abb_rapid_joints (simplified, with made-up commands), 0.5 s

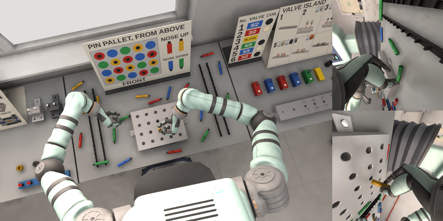R joints 42 37 -54 102 127 -86 -125, 331 -1 79, 15 80 -58, -97 0 -24, 2, tips 13 28 104, 13 49 105, 6 37 54. L joints 45 44 -49 70 150 -109 -127, 430 168 38, 15 -68 -72, 98 20 1, 14, tips 13 -21 104, 13 -58 105, 5 -36 63. Torso joints 327. Base. Camera 145 22 1088, 25 -6 -97, -24 -97 0
T_ROB_R: MoveAbsJ [42.0,36.9,-54.0,102.2,126.5,-85.6,-125.2], v10, fine, tool0;
T_ROB_R: g_MoveTo 2.1;
T_ROB_R: Set_thumb [13.0,28.2,104.3];
T_ROB_R: Set_index [13.4,49.0,105.4];
T_ROB_R: Set_middle [5.7,37.0,54.1];
T_ROB_L: MoveAbsJ [44.6,43.7,-49.2,69.6,150.3,-108.8,-127.4], v10, fine, tool0;
T_ROB_L: g_MoveTo 13.5;
T_ROB_L: Set_thumb [12.8,-21.0,104.2];
T_ROB_L: Set_index [13.0,-57.8,104.9];
T_ROB_L: Set_middle [5.3,-36.5,62.5];
Set_torso [326.8];
Set_base [0.0,0.0,0.0];

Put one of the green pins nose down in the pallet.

T_ROB_R: MoveAbsJ [41.8,36.7,-54.5,101.9,126.3,-86.0,-125.4], v10, fine, tool0;
T_ROB_R: g_MoveTo 0.0;
T_ROB_R: Set_thumb [13.0,35.3,102.4];
T_ROB_R: Set_index [14.4,42.0,103.3];
T_ROB_R: Set_middle [5.6,36.9,54.7];
T_ROB_L: MoveAbsJ [43.8,41.6,-49.3,66.1,149.6,-109.4,-129.5], v30, fine, tool0;
T_ROB_L: g_MoveTo 13.6;
T_ROB_L: Set_thumb [12.7,-20.8,104.6];
T_ROB_L: Set_index [12.9,-58.0,104.9];
T_ROB_L: Set_middle [5.2,-36.5,62.6];
Set_base [0.1,0.0,0.0];
